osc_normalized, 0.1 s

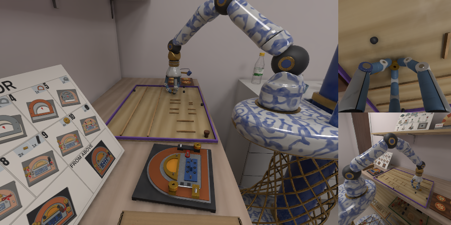R 483 -332 21, 1 1 -100, 69 72 1, 16, tips 0 -16 146, 14 7 146, -15 8 146. Base. Camera 451 669 348, 5 -90 -42, -100 -6 1

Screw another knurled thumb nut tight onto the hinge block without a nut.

[0.000, 0.000, 0.029, 0.000, 0.000, 0.000, 0.97, 0.000, 0.000, 0.000, 0.000, 0.000, 0.000, 0.000, 0.000, 0.000, 0.000, 0.000, 0.000]
